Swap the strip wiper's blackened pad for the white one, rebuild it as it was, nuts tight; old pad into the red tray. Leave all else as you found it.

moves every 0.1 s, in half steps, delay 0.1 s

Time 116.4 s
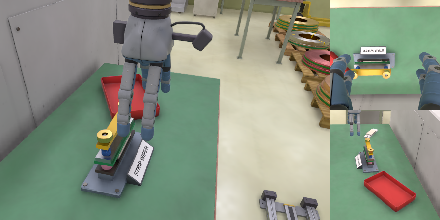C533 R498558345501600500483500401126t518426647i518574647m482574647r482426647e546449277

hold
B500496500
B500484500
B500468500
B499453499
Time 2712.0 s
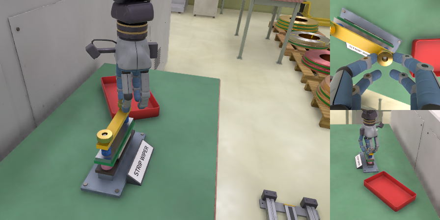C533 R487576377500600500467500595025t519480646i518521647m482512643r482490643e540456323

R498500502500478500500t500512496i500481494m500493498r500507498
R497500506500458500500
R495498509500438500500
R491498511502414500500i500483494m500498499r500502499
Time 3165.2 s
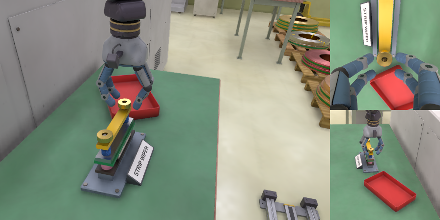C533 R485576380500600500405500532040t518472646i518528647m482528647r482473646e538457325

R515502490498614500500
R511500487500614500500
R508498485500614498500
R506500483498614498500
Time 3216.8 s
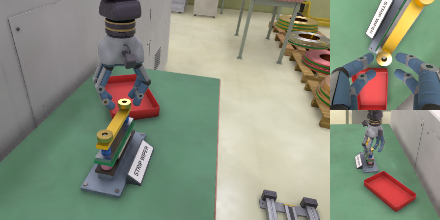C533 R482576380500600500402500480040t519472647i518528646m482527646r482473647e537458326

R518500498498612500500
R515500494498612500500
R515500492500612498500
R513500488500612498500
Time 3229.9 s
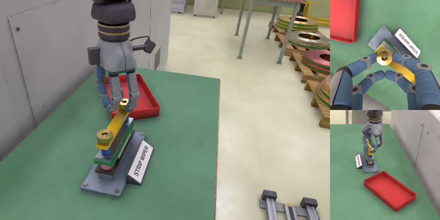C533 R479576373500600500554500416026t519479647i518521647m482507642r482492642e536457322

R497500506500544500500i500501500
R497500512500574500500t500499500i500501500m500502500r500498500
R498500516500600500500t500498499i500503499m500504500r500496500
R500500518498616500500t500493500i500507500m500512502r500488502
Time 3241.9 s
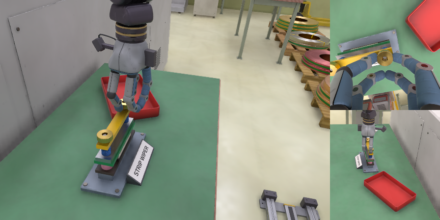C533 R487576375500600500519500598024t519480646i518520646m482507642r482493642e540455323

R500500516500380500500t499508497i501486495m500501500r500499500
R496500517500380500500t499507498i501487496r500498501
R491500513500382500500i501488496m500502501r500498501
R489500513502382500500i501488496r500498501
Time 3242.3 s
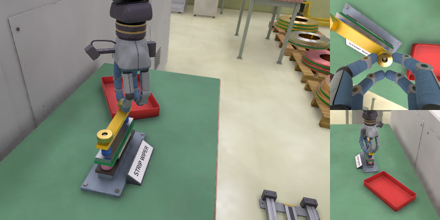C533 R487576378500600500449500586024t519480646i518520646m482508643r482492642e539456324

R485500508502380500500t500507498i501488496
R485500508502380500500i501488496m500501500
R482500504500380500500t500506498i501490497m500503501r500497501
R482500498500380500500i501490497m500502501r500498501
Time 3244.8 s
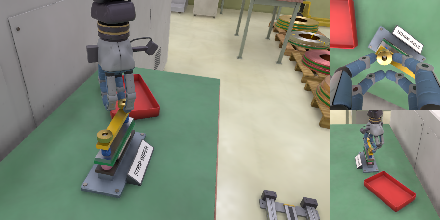C533 R479576375500600500529500404029t519477647i518522647m482509643r482491643e536457323

R500500516498606500500t500493500i500507500m500511502r500489502
R502500516498608500500i500506500m500515503r500485503
R506500515500610498500t500497500m500514503r500486503
R508500515500610498500m500510502r500490502
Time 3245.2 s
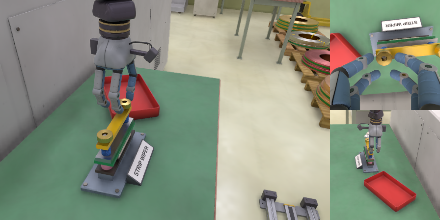C533 R479576378500600500456500410040t519471647i518527646m482522645r482478646e535458325

R510502513500608500500
R513500511500608500500
R515500506498610500500m500502500r500498500
R517500504498610500500
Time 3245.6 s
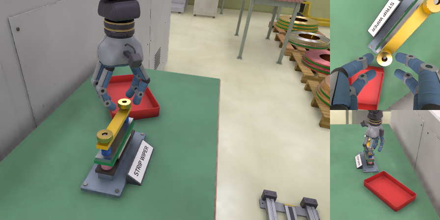C533 R482576380500600500406500466040t519472646i518528646m482527646r482473646e536458326

R516500502500608500500
R516500500500608500500
R516500496498608500500
R515500492498610500500
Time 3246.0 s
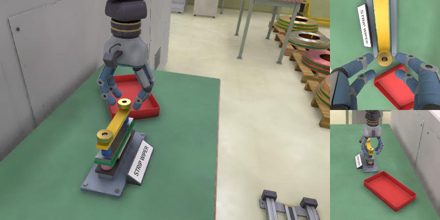C533 R485576380500600500405500531040t519472646i518528646m482528646r482472646e538457325

R513500488500610500500
R511500487500608500500
R509500487498608500500
R506502485498602500500
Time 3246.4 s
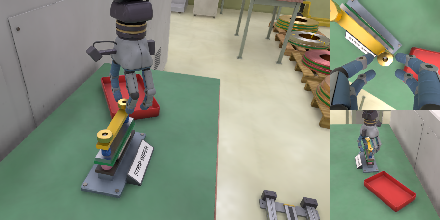C533 R487576377500600500462500592040t519472646i518528646m482528646r482472646e540456324

R503500490500566498500
R500500496500528498500
hold
hold
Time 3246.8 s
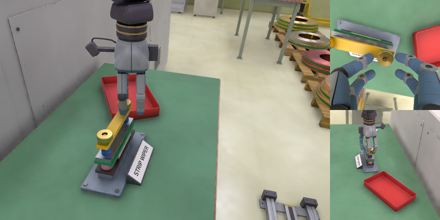C533 R488576376500600500491500600040t519472646i518528646m482528646r482472646e540455323

Rt499501500i500499500m500499500r500501500
Rt499504500i500495500m500495500r500505500
Rt500508500m500492500r500508500
Rt500509500i500495500m500496500r500505500
Rt500504500i500495500m500496500r500505500
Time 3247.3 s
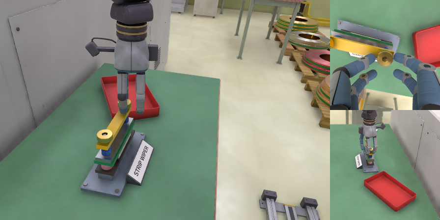C533 R488576376500600500491500600029t518478646i518523646m482522646r482478646e540455323

Rt500503500i500495500m500496500r500504500
Ri500497499m500497499r500503499
Rt500507498i500491497m500492497r500508497
Rt500511496i500485494m500487495r500513495
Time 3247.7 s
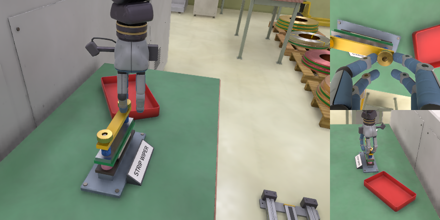C533 R488576376500600500491500600026t518480647i518521646m482518645r482482645e540455323

Ri500484494m500487495r500513495
R500500500500498500500t500512496i500483494m500490497r500510497
R500500502500490502500t500512496
R500500504500478502500
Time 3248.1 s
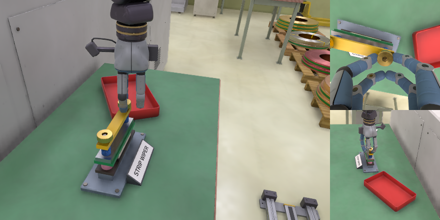C533 R488576376500600500488500599024t518481646i518521646m482507642r482494642e540455323

R499498506500458500500
R497498508500438500500i500484495m500499500r500501500
R493498511502416500500t499510496i500485495
R493500513502400500500t499510497i500486496m500500501r500499500
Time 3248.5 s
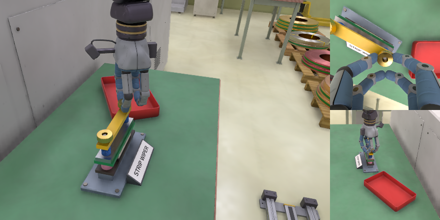C533 R487576378500600500450500587023t519481646i518520646m482507642r482493642e539456324

R491500513502390500500t499509497i500488496m500501500r500499500
R489500511500388500500t499508498i500488497m500502501r500498501
R485500508500386500500i500489497r500498501
R483500508502386500500t499507498i500490497m500503501r500497501
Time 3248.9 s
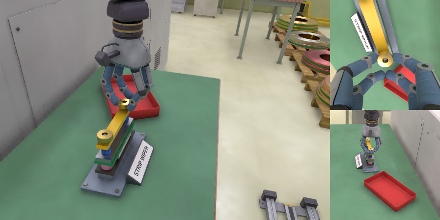C533 R485576380500600500404500528024t519480647i518521646m482509643r482492643e538457325

R482500502502388500500t499506498i501492498m500504501r500496501
R482500500502388502500i501494498m500504501r500496501
R483500496500388502500t499506498i501494498r500497501
R485500490500388500500t499507498i501493498r500499501
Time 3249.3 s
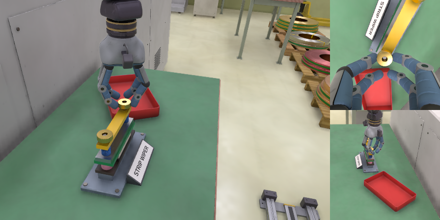C533 R482576380500600500408500461025t519480647i518521646m482512644r482488644e536458326

R485500490502388500500t499510497i501489497m500496499r500504499
R488500485502388500500t500512496i501487496m500494498r500506498
R490498485500388502500t500511496i501487496
R494500483500388500500t500510496i501489496m500498499r500502499
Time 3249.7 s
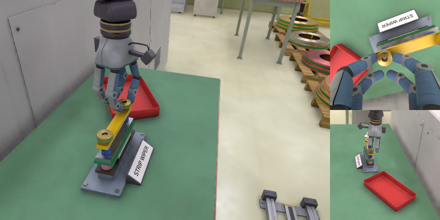C533 R479576377500600500472500404024t519480647i518520646m482508643r482492643e535458325

R500500482500388500500t499509497i501491497m500502501r500498501
R500500482502392502500t499507498i501493498m500505502r500496502
R502500486500408502500i501494499r500495502
R505500489500430500500i501494498
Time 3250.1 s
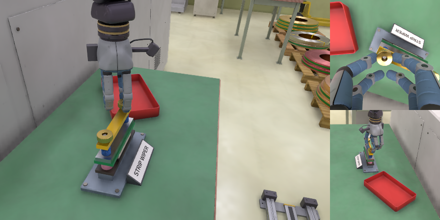C533 R479576374500600500543500410025t519479647i518520647m482511644r482489644e536457323

R501500494500460500500i501494498
Ri501494498m500501500
Ri502494498
Ri502493498
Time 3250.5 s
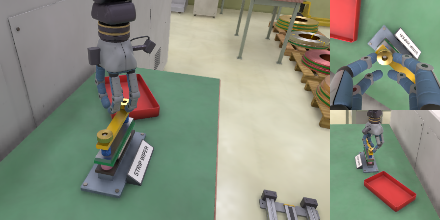C533 R479576373500600500558500419025t519480647i518521646m482513644r482487645e536457322

Rt499505498i501495499r500501500
R500500500500506500500t500502500i500498500r500501500
R500500500500514500500t500499500i500501500r500499500
R498500502500528500500m500501500
R497500506500544500500t500499500i500501500r500498500
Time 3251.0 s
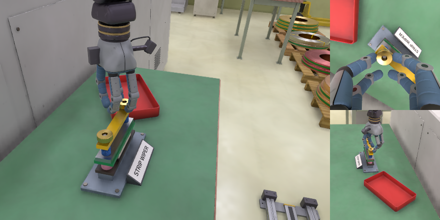C533 R479576373500600500550500413028t519478648i518521647m482513644r482487645e536457322

R497500510500572500500i500502500m500502500r500498500
R498500514498598498500t500498499i500503500m500504500r500496500
R500500516498612500500t500494499i500507500m500509501r500490501
R502502518498614500500t500493499m500511502r500488502
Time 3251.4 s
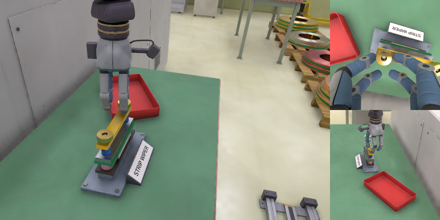C533 R479576376500600500490500400033t519475647i518524647m482517644r482483645e535458324

R506500517500614500500t500496500i500504500m500510502
R508502515498614498500i500501500r500493501
R514500513498614500500t500501500m500504501
R515500510500614500500
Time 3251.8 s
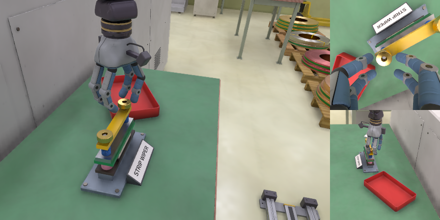C533 R480576379500600500422500438041t519471647i518528647m482527646r482473646e536458326

R517498506500614500500
R517500504498612498500
R516500502498612500500
R516502498500614500500
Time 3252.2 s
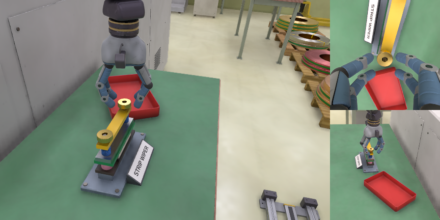C533 R484576380500600500401500512041t519471647i518528647m482528647r482472646e537458326

R515500492500614500500
R515500490498614500500
R513498488498614500500
R511500487498614498500
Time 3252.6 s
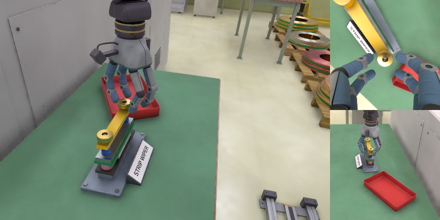C533 R487576379499600500439500579041t519471647i518528647m482528647r482472646e540456324

R506502483500614498500
R502502484500614500500
R498500482500614500500
R498500482498614500500
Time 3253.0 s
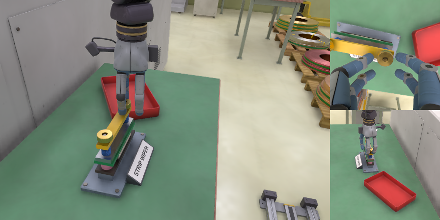C533 R488576375500600500515500599041t519471647i518528647m482528647r482472646e540455322

R494500485498614500500
R490500487498614500500
R486500487500612500500
R485500490500612500500
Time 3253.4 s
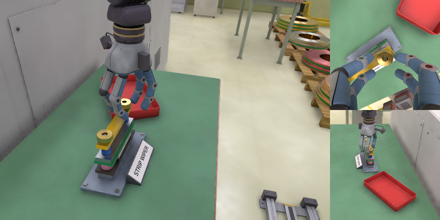C533 R486576372500600500581500559041t519471647i518528647m482528647r482472646e540455321

R483500494500614500500
R484500498498614500500
R484500500498614500500
R484500502498606500500
